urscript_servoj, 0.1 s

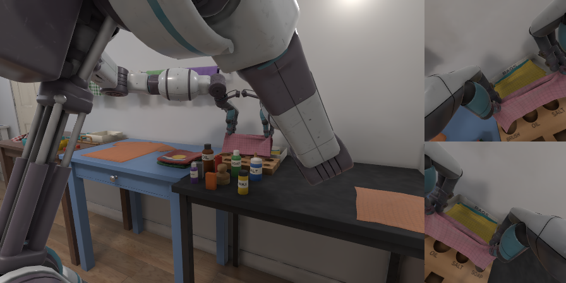R joints 66 13 -37 94 18 -89 30, 819 -10 931, 0 -1 -100, 99 13 -1, 0, tips 21 41 153, 29 59 154, 7 56 153. L joints 94 45 -81 102 42 -73 69, 797 174 929, 0 1 -100, -99 -12 0, 0, tips 22 -44 153, 31 -60 154, 6 -60 153. Torso joints 481. Base. Camera -199 -388 1120, 81 55 -21, 56 -83 -1
servoj([1.1490, 0.2297, -0.6429, 1.6323, 0.3072, -1.5461, 0.5246]) # right
rq_move(255) # right
set_thumb([0.021, 0.041, 0.153]) # right
set_index([0.029, 0.059, 0.154]) # right
set_middle([0.007, 0.056, 0.153]) # right
servoj([1.6353, 0.7858, -1.4109, 1.7754, 0.7319, -1.2755, 1.1962]) # left
rq_move(255) # left
set_thumb([0.022, -0.044, 0.153]) # left
set_index([0.031, -0.060, 0.154]) # left
set_middle([0.006, -0.060, 0.153]) # left
set_torso([0.481])
set_base([0.000, 0.000, 0.0000])

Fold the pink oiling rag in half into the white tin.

servoj([1.1484, 0.2263, -0.6451, 1.6116, 0.2992, -1.5172, 0.5217]) # right
set_thumb([0.023, 0.057, 0.148]) # right
set_index([0.029, 0.049, 0.150]) # right
set_middle([0.006, 0.055, 0.152]) # right
servoj([1.6263, 0.7789, -1.4106, 1.7549, 0.7174, -1.2557, 1.1940]) # left
set_thumb([0.023, -0.061, 0.148]) # left
set_index([0.029, -0.048, 0.150]) # left
set_middle([0.006, -0.057, 0.152]) # left
set_base([0.000, 0.000, -0.0002])
